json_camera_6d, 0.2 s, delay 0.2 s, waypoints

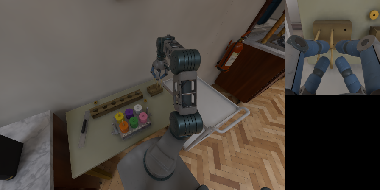R 125 -144 864, 0 66 75, -96 -22 18, 22, tips 0 -21 157, 21 0 157, 0 21 157, -21 0 157. Base. Camera 752, 0 -65 -76
{"arm": {"position": [0.125, -0.144, 0.864], "rotation": [-0.286, 0.722, -0.630, -0.958, -0.219, 0.184], "gripper": 0.022, "thumb": [0.000, -0.021, 0.157], "index": [0.021, 0.000, 0.157], "middle": [0.000, 0.021, 0.157], "ring": [-0.021, 0.000, 0.157]}, "base": [0.000, 0.000, 0.000]}

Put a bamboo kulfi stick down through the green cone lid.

{"arm": {"position": [0.126, -0.139, 0.870], "rotation": [-0.285, 0.725, -0.627, -0.959, -0.218, 0.183], "gripper": 0.022, "thumb": [0.000, -0.021, 0.157], "index": [0.022, 0.000, 0.157], "middle": [0.000, 0.021, 0.157], "ring": [-0.021, 0.000, 0.157]}, "base": [0.000, 0.000, 0.000]}
